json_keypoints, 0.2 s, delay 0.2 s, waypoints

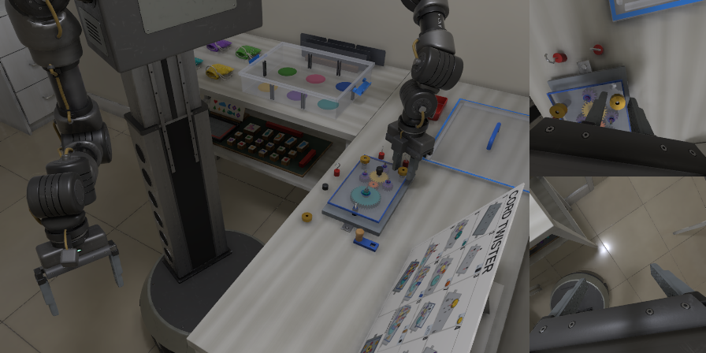R 333 -402 96, 23 -13 -97, -1 -99 13, 110. L 436 378 51, 0 0 -100, 100 -7 0, 37. Base. Camera 953 -413 789, -63 44 -64, 60 80 -4
{"right": {"points": [306.2, -387.2, 211.4, 334.4, -337.8, 87.4, 332.6, -466.7, 103.7]}, "left": {"points": [435.8, 377.8, 171.1, 464.3, 375.9, 51.1, 407.3, 379.6, 51.1]}, "base": [0.0, 0.0, 0.000]}

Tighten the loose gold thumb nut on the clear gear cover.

{"right": {"points": [305.7, -387.4, 211.5, 334.0, -337.8, 87.5, 332.2, -466.8, 103.7]}, "left": {"points": [435.2, 377.5, 171.4, 451.5, 400.8, 51.4, 419.1, 353.7, 51.5]}, "base": [0.0, 0.0, -0.001]}
